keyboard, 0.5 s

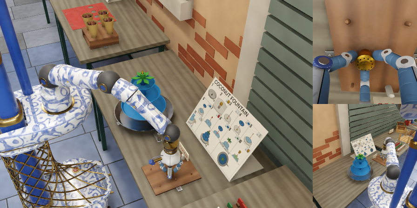R 58 1266 975, 0 100 -1, 7 1 100, 33, tips 0 -24 147, 21 12 147, -21 12 147. Base. Camera 2046, 0 66 75, 100 0 0

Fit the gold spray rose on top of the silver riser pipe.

> r1 x18 thumb 0 15 -8 index -20 -12 -13 middle 20 -12 -12
